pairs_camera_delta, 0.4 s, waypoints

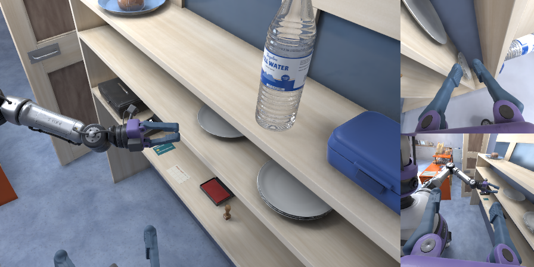R -121 154 443, -45 -44 77, 89 -15 43, 100. L -71 -2 913, 100 -7 1, -4 -67 -74, 21. Camera 683, 1 -75 -66

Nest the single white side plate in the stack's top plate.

R: position x=+0 y=+0 z=+0 | L: position x=+23 y=-14 z=+33 rotation rx=-9.3 ry=-23.6 rz=-0.3
